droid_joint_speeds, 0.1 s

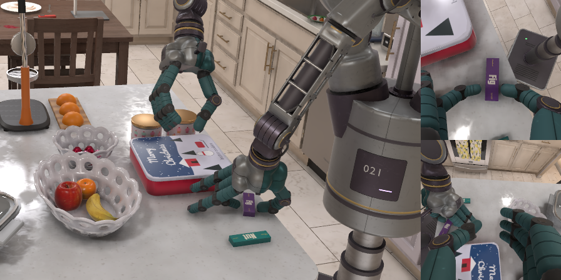R joints 66 7 14 127 50 34 -52, 508 -499 271, 57 30 -76, 63 -76 18, 49, tips 0 -40 232, 37 37 235, 0 37 235, -37 37 235. L joints -43 71 -11 94 28 40 -51, 420 -316 10, -36 -21 -91, -40 92 -5, 47, tips 0 39 208, 37 -159 211, 0 -36 211, -37 -159 211. Torso joints 258. Camera 2016 159 994, -84 -32 -43, -40 91 10

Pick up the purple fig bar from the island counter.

[0.00, 0.01, 0.00, -0.01, 0.00, 0.00, 0.00, 0.75, 0.000, 0.000, 0.000, 0.000, 0.000, 0.000, 0.000, 0.000, 0.000, 0.000, 0.000, 0.000, 0.02, 0.04, 0.01, -0.02, 0.00, -0.02, -0.01, 0.77, 0.000, 0.000, 0.000, 0.000, 0.000, 0.000, 0.000, 0.000, 0.000, 0.000, 0.009, 0.014, 0.000]
